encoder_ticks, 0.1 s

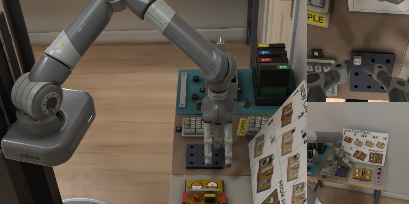R joints -68 56 -70 105 37 77 31, 564 171 54, -1 0 -100, 23 -97 0, 15, tips 0 -20 176, 30 125 157, 0 18 178, -30 125 157. Torso joints 687. Camera 812 -1008 1180, -28 73 -63, 95 30 -7
1278,2684,1254,3244,2471,2926,2399,15,0,-20,176,30,125,157,0,18,178,-30,125,157,687

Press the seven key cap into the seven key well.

1274,2684,1252,3247,2474,2922,2400,16,0,-21,176,30,125,156,0,19,178,-30,125,157,687
